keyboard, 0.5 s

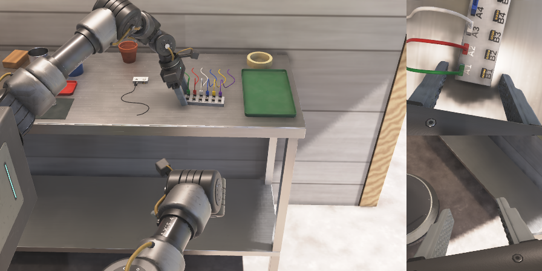R -83 766 763, -44 67 59, 50 -36 78, 56. L -59 876 1380, 34 94 -3, -10 0 -100, 64. Camera 896, 0 60 80, 100 0 0

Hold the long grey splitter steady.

L> d1 f2 x40
